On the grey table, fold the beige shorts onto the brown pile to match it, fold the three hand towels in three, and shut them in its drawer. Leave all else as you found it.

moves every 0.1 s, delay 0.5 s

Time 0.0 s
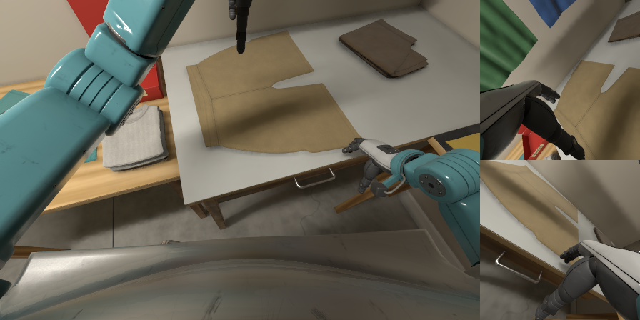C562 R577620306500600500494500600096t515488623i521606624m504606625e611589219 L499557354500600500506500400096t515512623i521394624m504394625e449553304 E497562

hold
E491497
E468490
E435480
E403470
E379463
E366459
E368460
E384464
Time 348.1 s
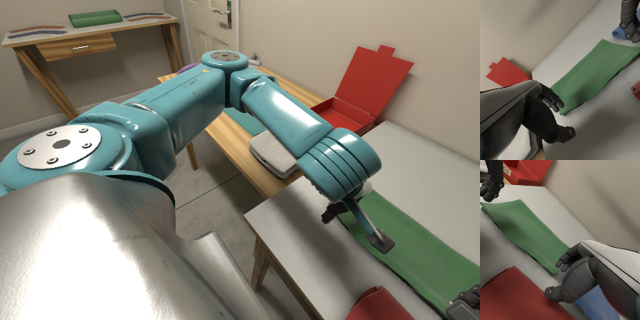C549 R572594276498600497563503577045t515517625i521577625m504577625e617549215 L531594311498600498437497423044t515483624i521424625m504423625e461546343 E540549

E436505
hold
hold
hold
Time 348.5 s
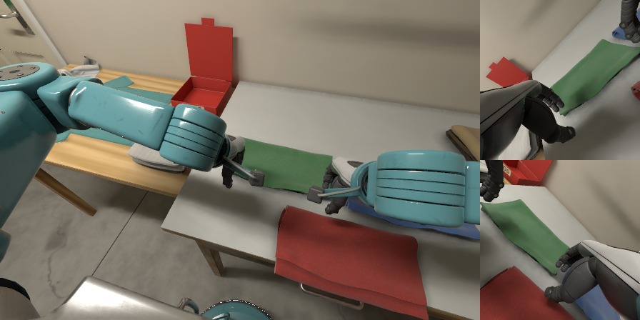C551 R538593308500600496513503599045t515517625i521577625m504577625e608548279 L484593316499600497487497401044t515483624i521424625m504423625e409545306 E508551

hold
hold
hold
hold
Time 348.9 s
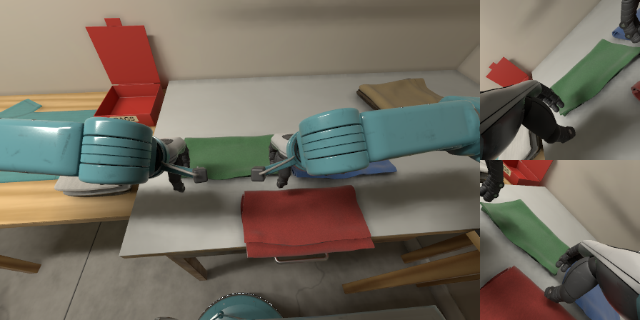C552 R520593314501600497491503600045t515517625i521577625m504577625e595548302 L466593310500600497509497400044t515483624i521424625m504423625e395545285 E495552

B498500500
B492501500
B482502500
B472502500
B463502500
B456503500
B449504499
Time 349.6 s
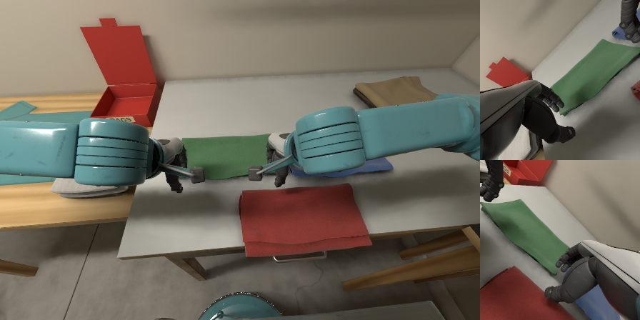C552 R520593314501600496491504600045t515517625i521577625m504577625e595548302 L466593310500600497509497400044t515483624i521424625m504423625e394545284 E495552

B443505499
B439505500
B436505500
B435505500
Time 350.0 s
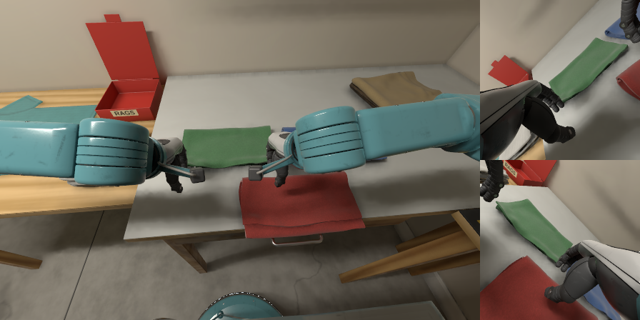C552 R520593314501600496491504600045t515517625i521577625m504577625e595548299 L466593310500600497509497400044t515483624i521424625m504423625e395545281 E495552

B435505499
B436505499
B438505500
B443504500
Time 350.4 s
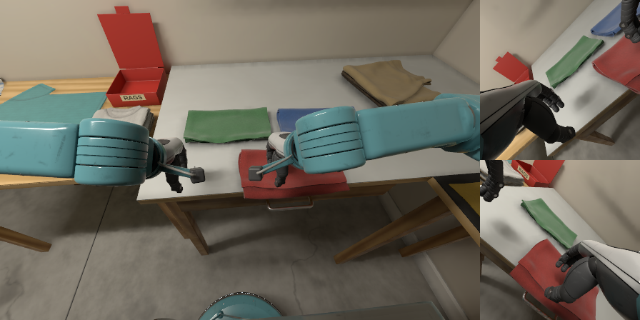C552 R520593314501600497491504600045t515517625i521577625m504577625e595548299 L466593310500600497509497400044t515483624i521424625m504423625e395545280 E495552

B448504500
B455504500
B463503500
B471502500
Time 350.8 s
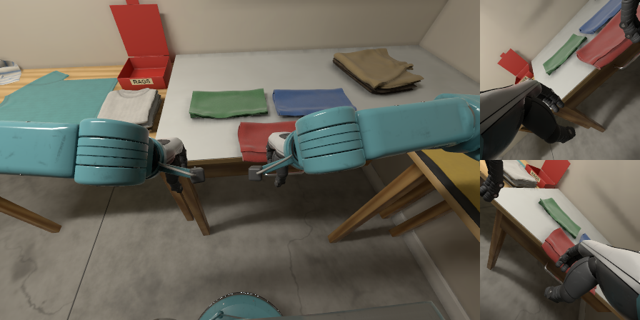C552 R520593314501600497491503600045t515517625i521577625m504577625e595548299 L466593310500600497509497400044t515483624i521424625m504423625e394545281 E495552

B480501500
B490501499
hold
hold
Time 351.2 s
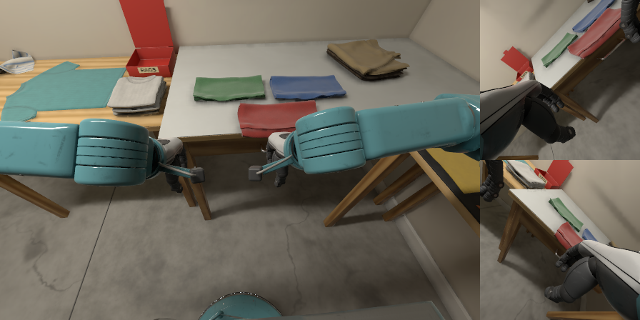C552 R520593314501600497491503600045t515517625i521577625m504577625e595548301 L466593310500600497509497400044t515483624i521424625m504423625e395545283 E495552

hold
hold
hold
hold
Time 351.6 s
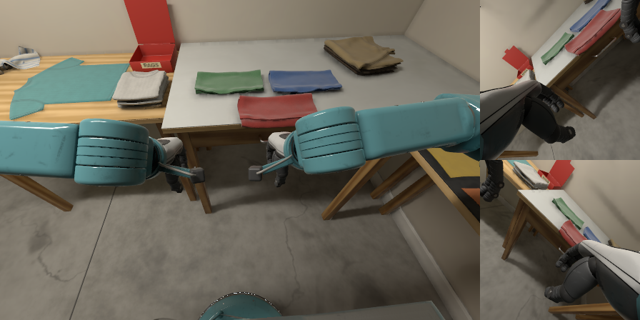C552 R520593314501600497491503600045t515517625i521577625m504577625e595548303 L466593310500600497509497400044t515483624i521424625m504423625e395545284 E495552

R502502504503500500500
R504503508506500501500
R505505512509500501500
R507507516512500501500
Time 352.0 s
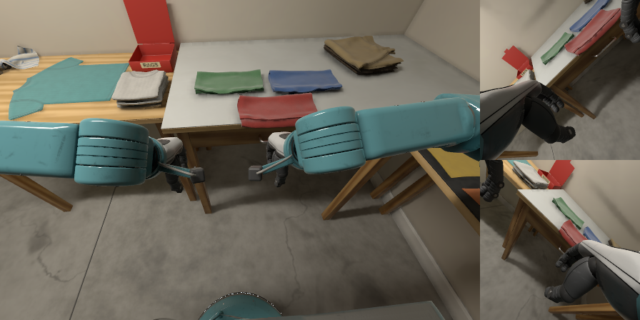C552 R520593314501600497491503600045t515517625i521577625m504577625e595548302 L466593310500600497509497400044t515483624i521424625m504423625e395545284 E495552

R508509519515500501500
R509512522517500502500
R510514523518500502500
R511515523518500502500
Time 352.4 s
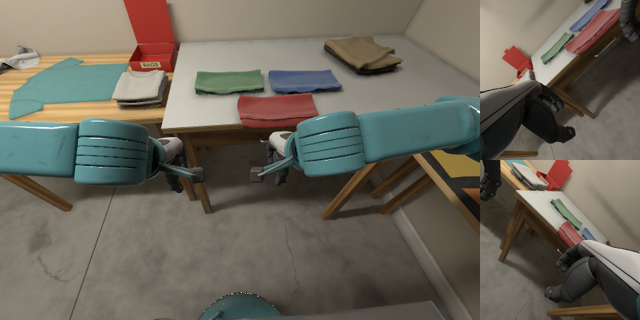C552 R521593317500600503491497600045t515517625i521577625m504577625e597549301 L466593310500600497509497400044t515483624i521424625m504423625e395545284 E495552

R510516523519499502500e510513489
R509517522519499502500e507513490
R509518522519500502500e505515491
R510519522518500502500
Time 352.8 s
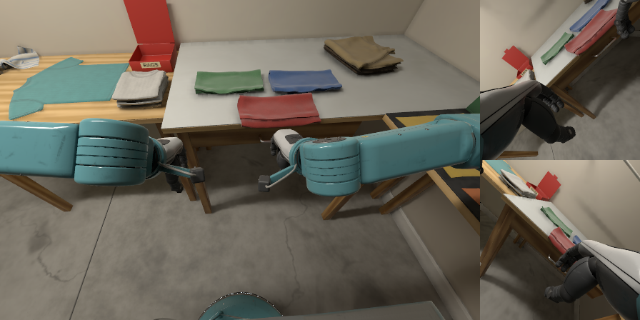C552 R524598326498597525491475596045t515517625i521577625m504577625e602554297 L466593310500600497509497400044t515483624i521424625m504423625e395545284 E495552

R510520522518500502500
R509521521519500502500
R508523521519500502500
R509524521518500502500e488520499
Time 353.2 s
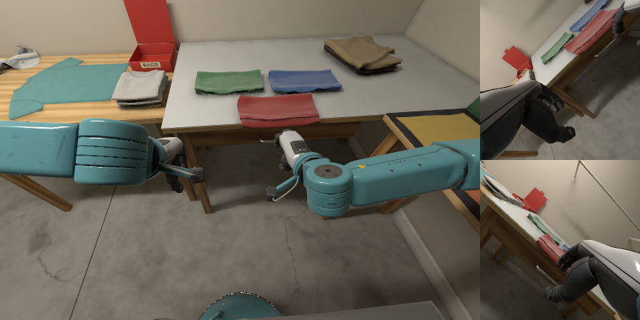C552 R528605337495587550492450586045t515517625i521577625m504577625e605560293 L466593310500600497509497400044t515483624i521424625m504423625e395545284 E495552

R508524519517500501500
R507522517515500501500
R506519514513500501500
R505516511511500501500
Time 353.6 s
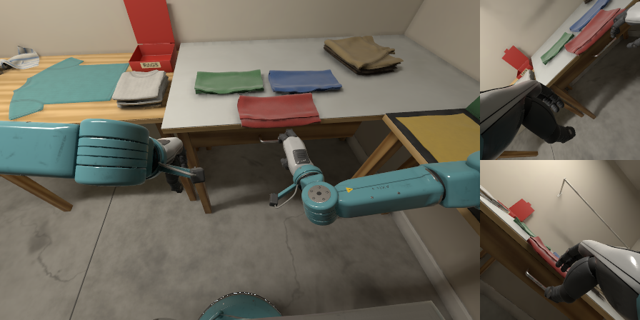C552 R532613348493570571494428569045t515517625i521577625m504577625e604569290 L466593310500600497509497400044t515483624i521424625m504423625e395545284 E495552

R504513508508500501500
R503510506505500501500
R501505504503500500500
R500501501
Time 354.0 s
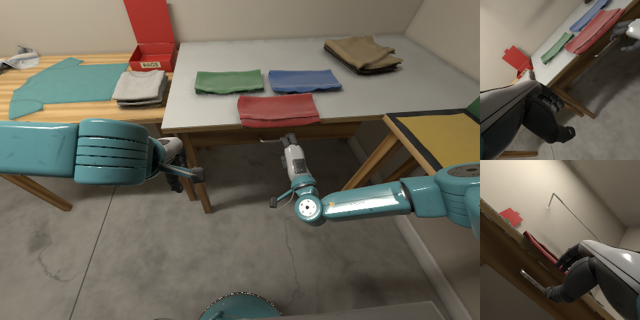C552 R536622356492551586495414550045t515517625i521577625m504577625e597577289 L466593310500600497509497400044t515483624i521424625m504423625e395545284 E495552

hold
hold
hold
hold
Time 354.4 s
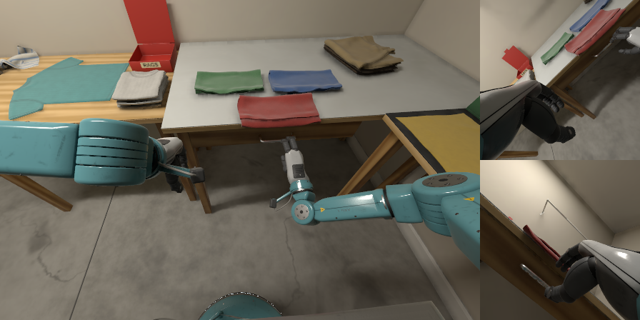C552 R537627359491541591496409541045t515517625i521577625m504577625e593581289 L466593310500600497509497400044t515483624i521424625m504423625e395545284 E495552

hold
R500500501
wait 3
R500502504
R500504509
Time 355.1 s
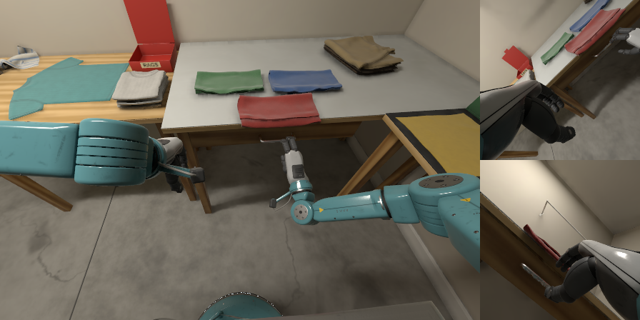C552 R537627360491540591496409540045t515517625i521577625m504577625e593581289 L466593310500600497509497400044t515483624i521424625m504423625e395545284 E495552

R499506515
R498507518e487502506
R499508520e485502506
R498508520e485503505
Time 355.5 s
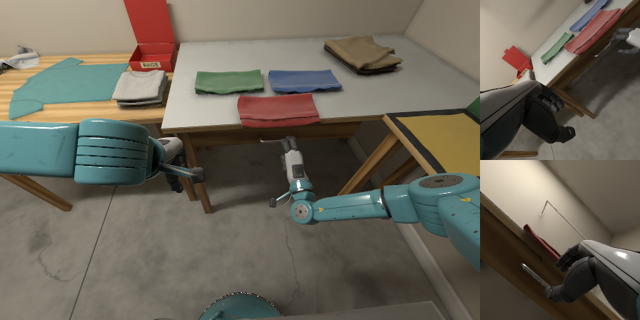C552 R537627361491540591496408540045t515517625i521577625m504577625e592581289 L466593310500600497509497400044t515483624i521424625m504423625e395545284 E495552

R498508519e485504504
R499506517e486504503
R499504513
R499503509
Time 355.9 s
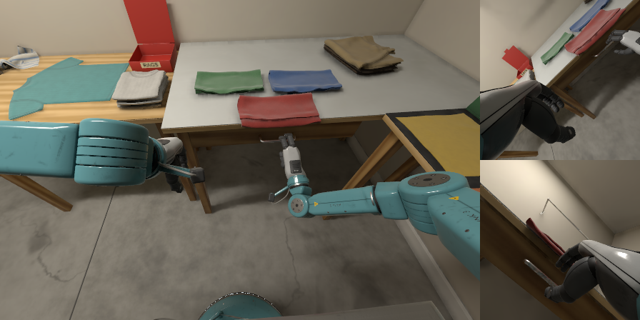C552 R537630369491540591496408540045t515517625i521577625m504577625e587583291 L466593310500600497509497400044t515483624i521424625m504423625e395545284 E495552

hold
hold
hold
hold
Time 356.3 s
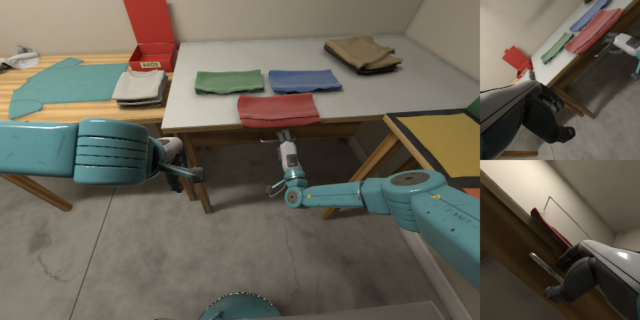C552 R536633376491540591496408540045t515517625i521577625m504577625e581584292 L466593310500600497509497400044t515483624i521424625m504423625e395545284 E495552

Rt500506500i500495500m500495500
hold
Rt500506500i500495500
Rt500505500i500495500m500495500
Rt500505500i500495500m500495500
Rt500505500i500495500
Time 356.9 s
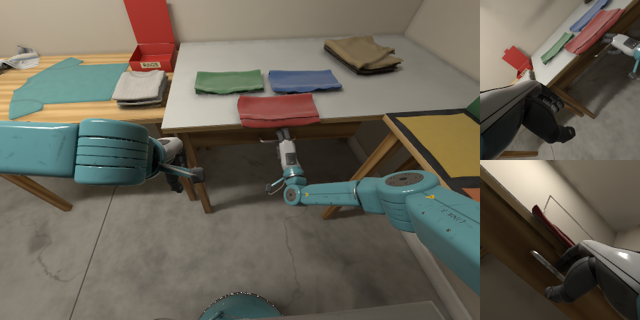C552 R536633376491540591496409540043t515518625i521576625m504576625e580584292 L466593310500600497509497400044t515483624i521424625m504423625e395545284 E495552

Rt500505500i500495500m500495500
Rt500505500i500495500m500495500
Rt500505500i500495500
Rt500505500i500495500m500495500
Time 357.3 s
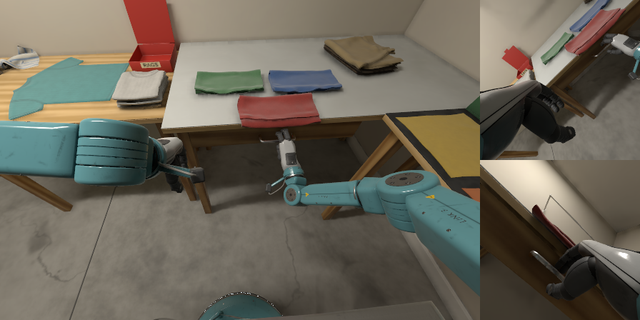C552 R536633376491540591496409540031t515524625i521570625m504571625e580584292 L466593310500600497509497400044t515483624i521424625m504423625e395545284 E495552

Rt500505500i500495500m500495500
Rt500505500i500495500m500495500
Rt500506500i500494500m500495500
Rt499506500i500494500m500495500
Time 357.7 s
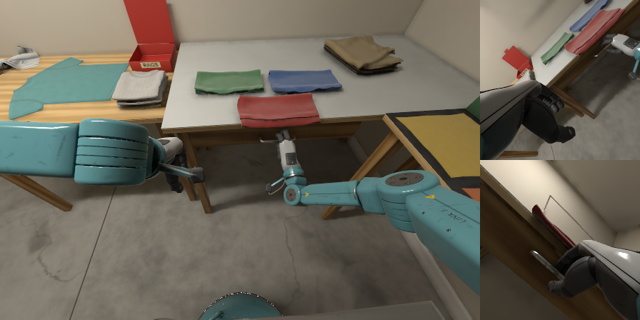C552 R536633376491540591496409540018t515531625i521563625m504564625e580584292 L466593310500600497509497400044t515483624i521424625m504423625e395545284 E495552

Rt499506500i500497500m500495500
R500501500i500500499m500495500
Rt501513495i499490496m500497498
Rt503525488i498481492m500493496
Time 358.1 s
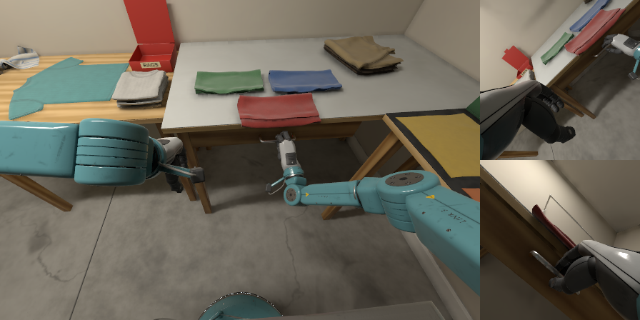C552 R536633376491540591496409540006t516537625i521558626m504558625e580584292 L466593310500600497509497400044t515483624i521424625m504423625e395545284 E495552

Rt505533481i498475488m501490493
Rt505531483
Rt505529484i500476488m500492496
Ri499477489
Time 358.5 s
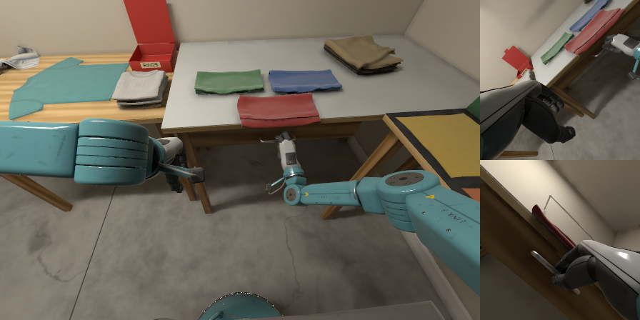C552 R536633376491540591496409540000t515541625i521557626m504555626e580585292 L466593310500600497509497400044t515483624i521424625m504423625e395545284 E495552

hold
hold
hold
hold
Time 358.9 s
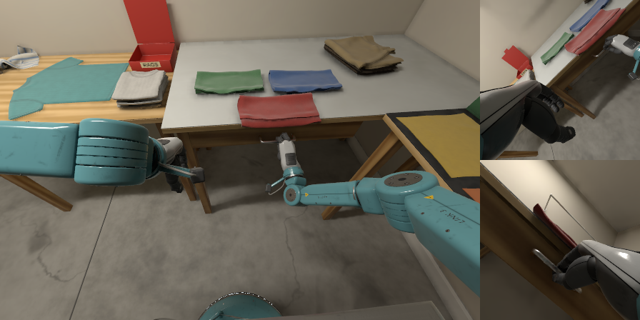C552 R536634376491541591496409541000t515546623i520553625m505552623e580585292 L466593310500600497509497400044t515483624i521424625m504423625e395545284 E495552

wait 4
R500497495
R501497489t504528485m501493496
R501497483
R502498479
R502498475
R502498472
